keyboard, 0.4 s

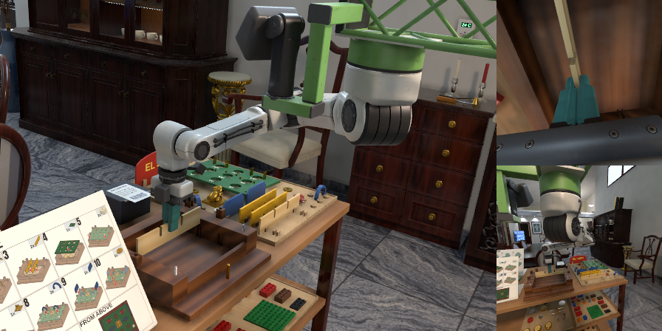R -144 619 1213, 0 100 0, 84 0 -54, 5. Base. Camera 720, 3 35 94, 100 -8 0

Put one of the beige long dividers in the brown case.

> f10 x4
